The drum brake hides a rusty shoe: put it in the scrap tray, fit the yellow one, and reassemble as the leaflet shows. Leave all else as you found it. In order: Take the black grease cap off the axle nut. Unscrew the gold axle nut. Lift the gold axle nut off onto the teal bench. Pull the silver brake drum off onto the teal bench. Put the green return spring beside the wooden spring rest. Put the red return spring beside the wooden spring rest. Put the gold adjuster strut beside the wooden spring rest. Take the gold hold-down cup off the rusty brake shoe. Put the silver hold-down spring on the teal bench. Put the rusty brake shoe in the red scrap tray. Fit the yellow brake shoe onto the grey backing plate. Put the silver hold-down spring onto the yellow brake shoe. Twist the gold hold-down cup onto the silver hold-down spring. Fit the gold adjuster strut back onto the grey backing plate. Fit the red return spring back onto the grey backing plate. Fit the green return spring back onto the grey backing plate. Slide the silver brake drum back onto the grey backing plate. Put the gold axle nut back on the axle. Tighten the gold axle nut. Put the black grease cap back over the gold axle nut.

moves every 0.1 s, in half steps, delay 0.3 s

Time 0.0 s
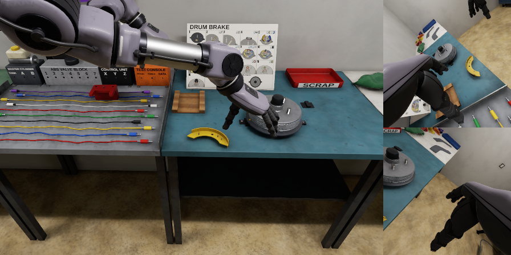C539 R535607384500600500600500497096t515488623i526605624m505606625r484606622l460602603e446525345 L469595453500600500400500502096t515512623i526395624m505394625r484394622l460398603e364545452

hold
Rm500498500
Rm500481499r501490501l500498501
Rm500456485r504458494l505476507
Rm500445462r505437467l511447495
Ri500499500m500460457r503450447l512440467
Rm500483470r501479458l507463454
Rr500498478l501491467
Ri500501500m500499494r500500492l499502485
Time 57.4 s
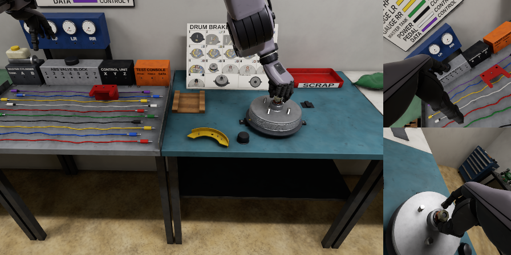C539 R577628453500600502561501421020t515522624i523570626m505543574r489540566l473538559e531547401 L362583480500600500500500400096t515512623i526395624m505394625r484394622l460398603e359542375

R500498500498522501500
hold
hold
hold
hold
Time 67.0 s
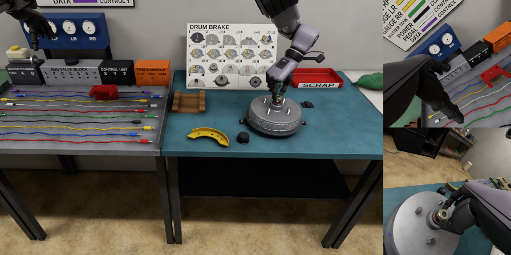C539 R577627455500600500416500446012t514528624i522565626m505545563r488543556l472540551e550534424 L362583480500600500500500400096t515512623i526395624m505394625r484394622l460398603e359542375

R503500498501608502500i500502500m500498507r500497507l500499505
R503500500503608500500m500500506r500499506l500499504
R503498498503608500500r500500504l500499504
R503498498501606502500m500501503
R502500496501604502500r500500501
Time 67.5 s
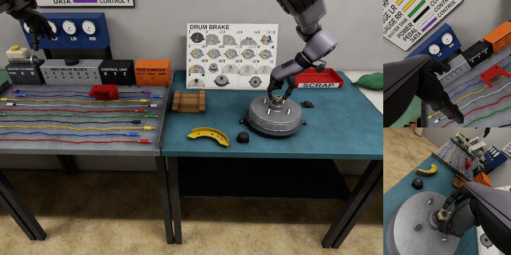C539 R577627455501600499403501523020t515522624i523571626m505543570r489540562l473539555e559529407 L362583480500600500500500400096t515512623i526395624m505394625r484394622l460398603e359542375

R500500497503582500500
R499500496503564500500
R500500497502552499500
R499500498502550499500
R498500501502534499500
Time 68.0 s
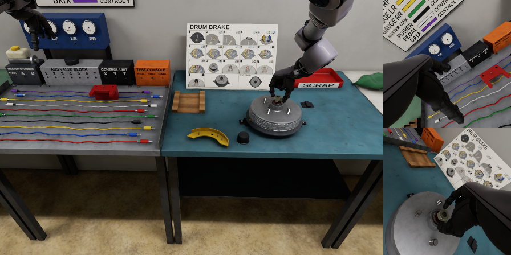C539 R578627454500600499459501591020t515522624i523571626m505544574r489540566l473538559e564520386 L362584480500600500500500400096t515512623i526395624m505394625r484394622l460398603e359542375

R497500502
R501500502502502499500
R500500500502500499500
hold
hold
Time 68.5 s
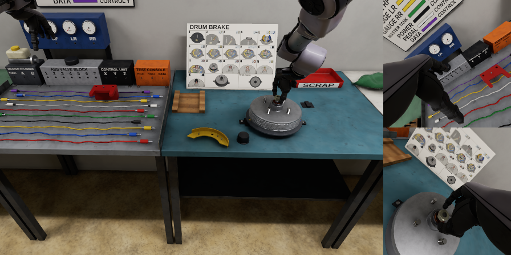C539 R578627454499600500493500600020t515522624i523571626m505544574r489540566l473538559e559522377 L362583480500600500500500400096t515512623i526395624m505394625r484394622l460398603e359542375

R500498500500502500500t500501500i500498500
Rt500504500i500494500
R499498498500498500500t500508500i500494500
R499498498500492500500t500510500i500493500
R502500499499478498500t500504500i500494500
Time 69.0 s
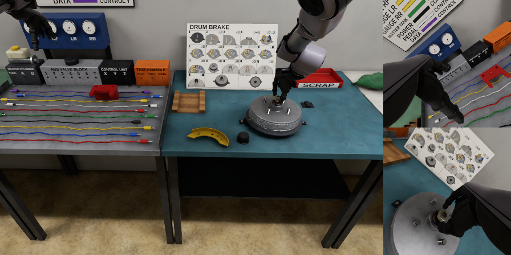C539 R578627454500600500493500600020t515522624i523570626m505544574r489540566l473538559e559522377 L362584480500600500500500400096t515512623i526395624m505394625r484394622l460398603e359542375

R501502502499464498500i500496499
R501500502500448500500t500507498i499489496m500500498r500500499l500500499
R498498501498434501500t501515495i499484493m500500497r500500497l500500497
R498496501498426501500t502517495i499482493m500500497
R498498501500414500500t502517495i498482494m500500497r500500497l500500498
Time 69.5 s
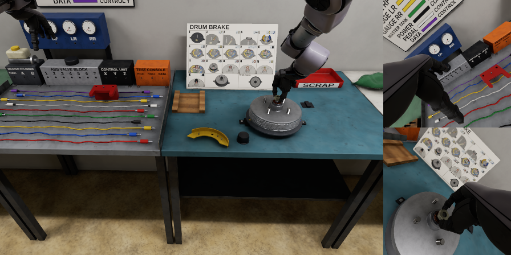C539 R578627454501600500479500598011t515528625i522564627m505544574r489540566l473538559e562520380 L362583480500600500500500400096t515512623i526395624m505394625r484394622l460398603e359542375

R498498501500400500500m500500497r500500497l500500498
R498498501498394501500m500500497l500500498
R498498501497392500500t504517495m500500497r500500497l500500498
R497498500497392500500
R497498500497402500500m500500497r500501497l500501498
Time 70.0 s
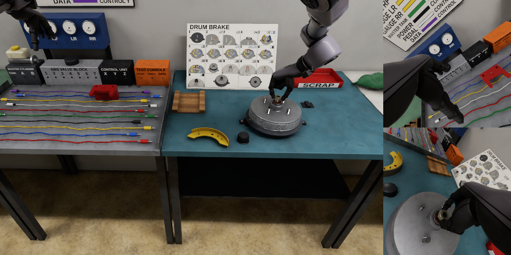C539 R577627455501600501419500559008t514530624i522562626m505544570r489540561l473538556e563524396 L362583480500600500500500400096t515512623i526395624m505394625r484394622l460398603e359542375

R498498501497436500500
R498500501497474500500m500500497l500501498
R500500500m500501498r500501499
hold
R500496500m500501499r500501499l500501499
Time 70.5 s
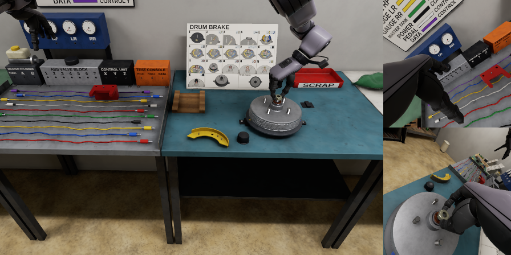C539 R577627455499600501403500478009t514529624i522562626m505544565r488541557l473539553e555532417 L362583480500600500500500400096t515512623i526395624m505394625r484394622l460398603e359542375

R502478499
R499460506499504498500
R487470532499524498500
R468496564500546500500
R459514581501558502500
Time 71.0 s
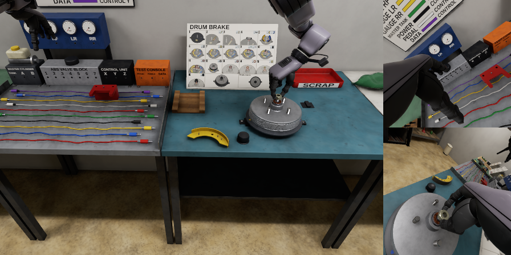C539 R577626455500600500403500476009t514529624i522562626m505545563r488542556l472540551e556531415 L362584480500600500500500400096t515512623i526395624m505394625r484394622l460398603e359542375

R460520583501562502500
R463522581500562500500
R462522582502560499500
R462522579502558499500
R466520574503554500500t505517494r500501500
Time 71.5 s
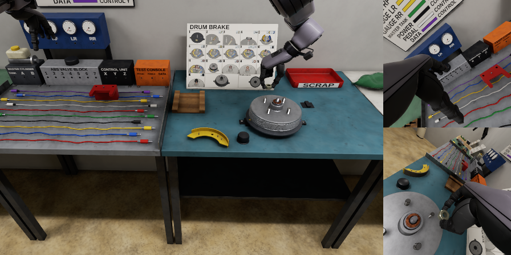C539 R570623468500600500400500509009t514529624i522562626m505545563r488542556l472540551e555532415 L362583480500600500500500400096t515512623i526395624m505394625r484394622l460398603e359542375

R472516559503544500500
R480512543502532499500
R491506522502516499500
hold
hold
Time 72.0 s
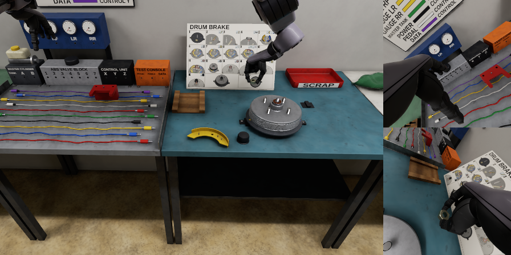C539 R560629490499600500421500561009t514529624i522562626m505545563r488543556l472540551e547537419 L362583480500600500500500400096t515512623i526395624m505394625r484394622l460398603e359542375

hold
hold
R500500500
R500504500 L500504500
R500516500e498516501 L500516500e500516500
R500532500e500534500 L500532500e497532500
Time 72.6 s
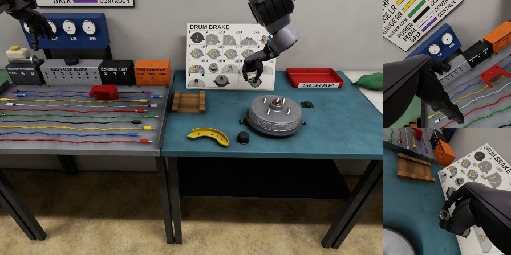C539 R559630493500600501425500566009t514529624i522562626m505545563r488543556l472540551e546538419 L362584480500600500500500400096t515512623i526395624m505394625r484394622l460398603e359542375

R499548498e498544504 L500546500e500544500
R500552500e494544509 L500550500e504544499
R500546503e496542505 L500548500e503542500
R500542500e498542501 L500544500e500542500
R500540497e500542497 L500540500e500540500
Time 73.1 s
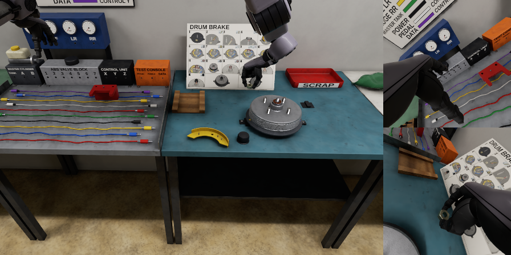C539 R559638492500600500425500566009t514529624i522562626m505545563r488543556l472540551e545544420 L362591480500600500500500400096t515512623i526395624m505394625r484394622l460398603e359547375

R500538500e500542497 L500538500e497542500
R500528500e506540488 L500528500e493540500
R500514500e504526489 Le493524500
hold
Rt505517495i498482493
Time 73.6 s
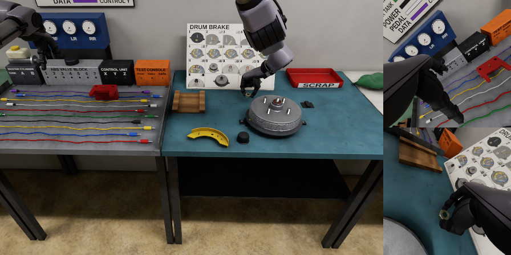C539 R559649493500600501425500566009t514529624i522562626m505545563r488543556l472540551e545555421 L362603480500600500500500400096t515512623i526395624m505394625r484394622l460398603e360559375

hold
L500502500
R500502500
R500512500
R500524500497502500500
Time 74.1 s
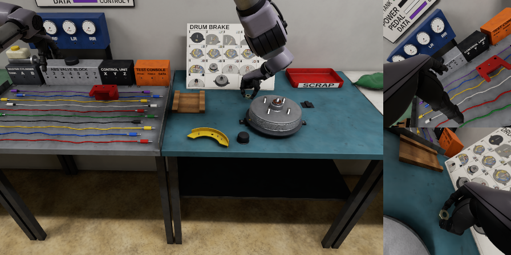C539 R559650493500600500425500566009t515529624i522562626m505545563r488543556l472540551e546558419 L362603480500600500500500400096t515512623i526395624m505394625r484394622l460398603e359562375

R500526500
R500522500500500500500
R502514499
hold
R500502500
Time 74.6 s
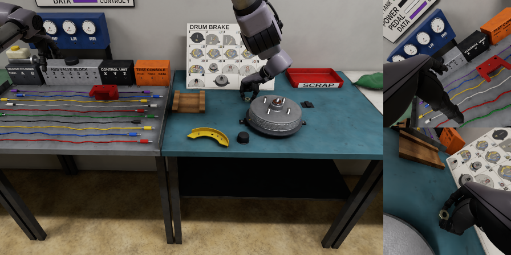C539 R559654493500600499426500567009t515529624i522562626m505545563r488543556l472540551e544559423 L362603480500600500500500400096t515512623i526395624m505394625r484394622l460398603e359562375

hold
Rt503513497i499487496
Rt501504499i500495499
R500500500t500500499i500501500
Rt500500499
Ri500501500
Rt501500500i500501500
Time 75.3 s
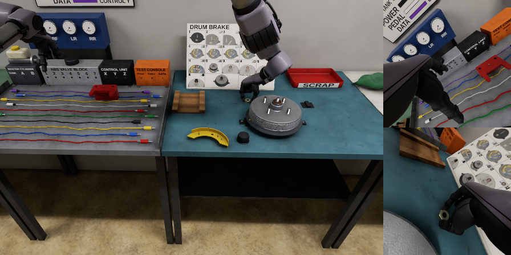C539 R559655493500600500425500566010t515528624i522562626m505545563r488543556l472540551e543558425 L362604480500600500500500400096t515512623i526395624m505394625r484394622l460398603e359562375

R500496500t500498501i500503500
R500470500t500493501i501509500m500499503r500499503l500499502
R500442500m500498507r500499505l501498505
R502436499t500497500i500504500m500498507r500499505l501498505
R500446500t500501500m500500506r500499505l500499505
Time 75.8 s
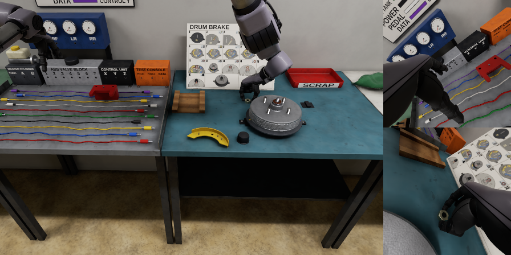C539 R559655493500600500425500567013t515526624i522564626m505545563r488543556l472540551e543559425 L362603480500600500500500400096t515512623i526395624m505394625r484394622l460398603e359562375

R500466500m500500505r500499505l500500504
Rt500501500r500499504
Rm500500502
hold
hold
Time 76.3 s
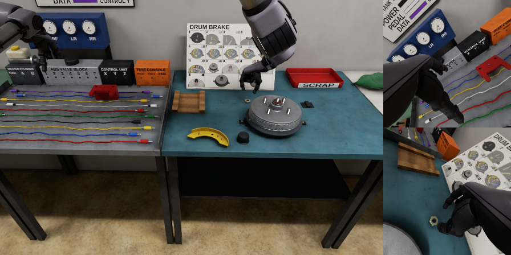C539 R559641493500600500425500567020t515522625i523571626m505543572r489541564l473538558e550556413 L362603480500600500500500400096t515512623i526395624m505394625r484394622l460398603e359562375

Rt500496501i500505501m500500505
Rt500486502i502516502m500505523
Rt500475500i502524501m500524542
Rt500472498i503527498m500555543
Rt500480497i502518497m500555526
Ri501510497m500535506
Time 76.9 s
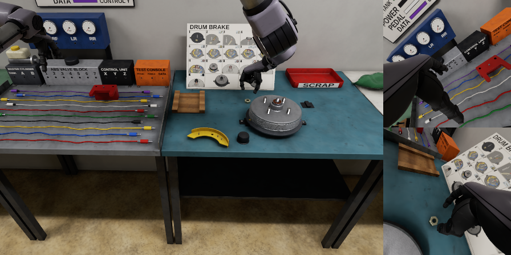C539 R559641493500600500425500567029t515517626i523578627m505543583r489540566l473538559e550556413 L362603480500600500500500400096t515512623i526395624m505394625r484394622l460398603e359562375

Rm500515499
hold
R500496500t500501500i500499500m500497500
R500472497500504500500t500504501i500496500m500491500
R504448492500514500500t500507501i499494500m500489500
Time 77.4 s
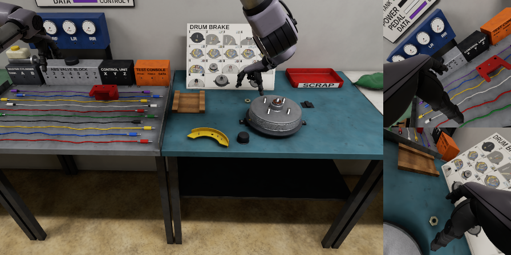C539 R559641493500600500425500567096t515488623i526603625m505603625r489540566l473538559e550556413 L362603480500600500500500400096t515512623i526395624m505394625r484394622l460398603e359562375

R513444475499542498500t500509501i499494499m500489501
R520456460499570498500t500511500m500494500
R518470454501578502500t500511500i499494499m500495500
R517480457501578502500t500504500i500497500m500496500
R517486460503576500500t500503500i500496500m500497500
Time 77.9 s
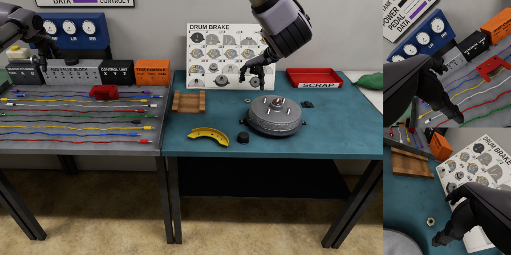C539 R560632491501600499436501577083t515496624i525594626m505594625r489540566l473538559e556552403 L362603480500600500500500400096t515512623i526395624m505394625r484394622l460398603e359562375

R519490458503578500500t500504500i500499500
R519492455502578499500t500501500i500501500
R522492453500584500500t500501500i500501500
R523492450500590500500i500499500
R524494452500590497500
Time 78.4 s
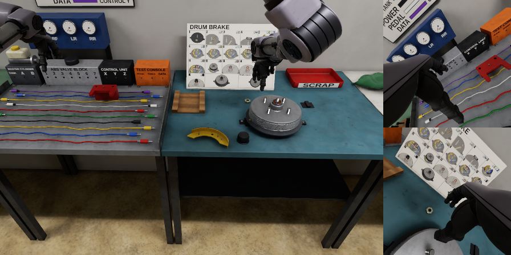C539 R565627479500600499501501600067t515506624i524588626m505587625r489540566l473538559e558545381 L362603480500600500500500400096t515512623i526395624m505394625r484394622l460398603e359562375

R525494451500592497500
R525492451499590498500
R527492449499590498500
R524494452499588498500
R520496457499578498500
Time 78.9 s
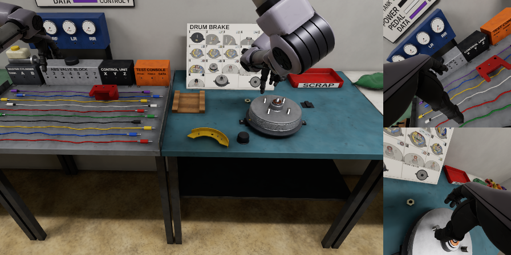C539 R571624467499600500572501569066t515507624i524588626m505587625r489540566l473538559e551547372 L361603480500600500500500400096t515512623i526395624m505394625r484394622l460398603e359562375

R515502466497560500500
R510506480497536500500
R506506491497516500500
hold
hold
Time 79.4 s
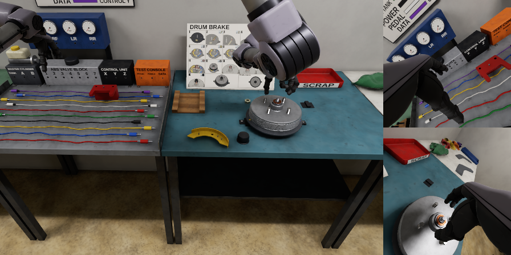C539 R577623455499600501600500504066t515507624i524588626m505587625r489540566l473538559e546552375 L362603480500600500500500400096t515512623i526395624m505394625r484394622l460398603e359562375

hold
R500522500
R502544499
R499554498
R499548498
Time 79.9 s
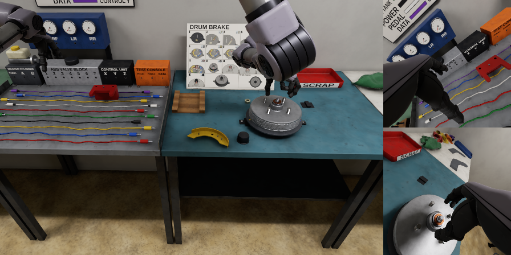C539 R577624454500600500600500497066t515507624i524588626m505587625r489540566l473538559e546553376 L362604480500600500500500400096t515512623i526395624m505394625r484394622l460398603e359562375

R500534500
R500520500
R500508500
hold
hold
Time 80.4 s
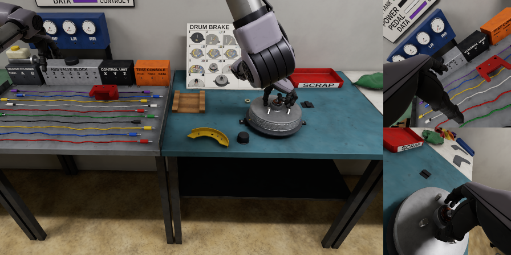C539 R577635454500600500600500497066t515507624i524588626m505587625r489540566l473538559e538559379 L362603480500600500500500400096t515512623i526395624m505394625r484394622l460398603e359562375

Rt500501500i500499500m500498500
Rt500505500i500496500m500495500
Rt500508500i499493500m500492500
Rt500511500i499490500m500490500
Rt500511500i499489500m500489500
Rt500510500i499489500m500489500
Rt500497500m500501500
